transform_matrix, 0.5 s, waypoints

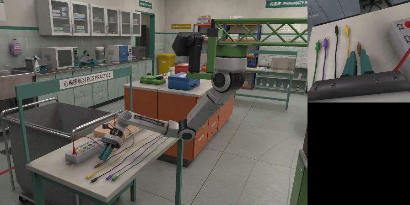R 882 182 35, 14 75 -64, 98 -18 0, 14. Base. Camera 245 1114 625, 35 -90 -26, -93 -37 1
matrix: 0.119 0.984 0.136 0.882 0.631 -0.181 0.755 0.182 0.767 -0.004 -0.642 0.035; gripper: 0.014
base: 0.000 0.000 0.000

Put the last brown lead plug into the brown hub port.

matrix: 0.119 0.983 0.139 0.884 0.631 -0.183 0.754 0.195 0.766 -0.002 -0.643 0.017; gripper: 0.000
